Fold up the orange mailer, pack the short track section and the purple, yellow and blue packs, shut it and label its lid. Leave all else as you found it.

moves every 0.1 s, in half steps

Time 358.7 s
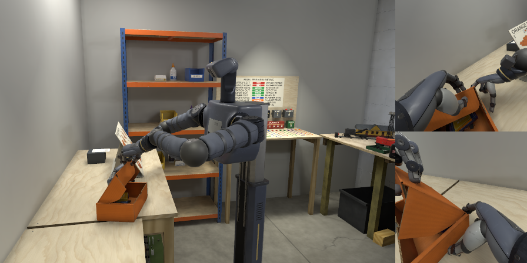C511 R410634588529575441410500456086t515496624i523598625m506597625r490541566l478539559e449582700 L422600574476590535596527496015t517465622i523435624m506434624r491460559l479460553e499562487

Lt498506501i500496501m500497501
Lt499506501i500497501m500498501r499498500
Lt499504501m500498500l500500501
L500504500t499504501r500500503l500500502
Li500499500m500499500r500501503l500501503
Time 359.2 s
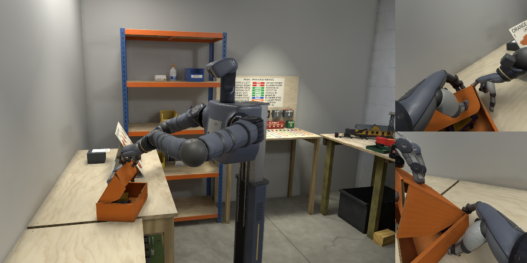C511 R410634588529575441410500456086t515496624i524597625m506597625r490541566l478539559e449583700 L422601575476591535596527496027t516473624i523431625m506430625r490459559l478459554e499562487

Lr500501503l501501503
Ll500500502
L502506500500500502500t500501500r500499500l500499500
L506510499501500506500t500499500r500500498l500500498
L510512500501500508500t500501500i500499500m500498500r500500498l500500498
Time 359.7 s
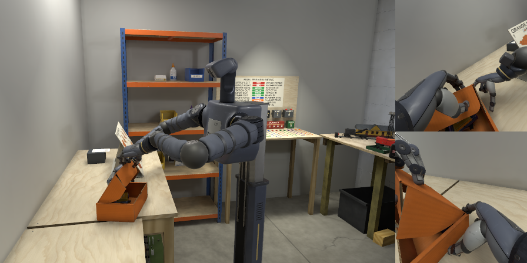C511 R410634588529575441410500456086t515496624i524597625m506597625r490541566l478539559e449583700 L423601574474590535595530496029t516474624i523431625m506430625r490459560l478460555e499563486

L510510500501500508500t500503500i500497500m500497500
L510510500501500508500
L510512500500500510500
Ri501497501 L510512500500500510500t499501500
L510510500501500508500m500502500
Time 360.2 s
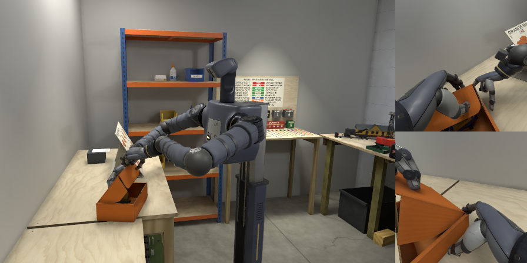C511 R410634588529575441410500456086t515496624i524597626m506597625r490541566l478539559e449583700 L426603574466587535593538496034t517477624i523428625m506427625r490459560l478460554e503569485

L508510499501500508500
L508512499500500510500t498500500
L508512499500500510500
L508512499500500510500
Ri500497500 L508512499500500510500m500502499
